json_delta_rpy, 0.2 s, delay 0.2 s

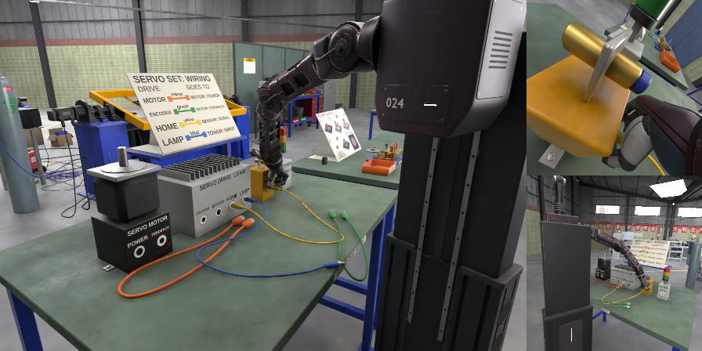R -95 -664 46, 20 -8 -98, -95 -25 -18, 10, tips 12 22 91, 15 52 93, 6 38 53, -8 36 46, -19 35 42. Base. Camera 641 298 471, -56 -78 -29, -81 58 -1

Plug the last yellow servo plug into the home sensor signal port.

{"arm": {"position": {"x": 0.0, "y": 0.3, "z": 0.2}, "grip": 0.22, "thumb": {"thumb_x": 0.6, "thumb_y": 1.5, "thumb_z": 0.5}, "middle": {"middle_x": 0.0, "middle_y": 0.5, "middle_z": 2.4}, "ring": {"ring_x": 0.1, "ring_y": -1.0, "ring_z": 3.4}, "little": {"little_x": -0.3, "little_y": 0.2, "little_z": 3.2}}}
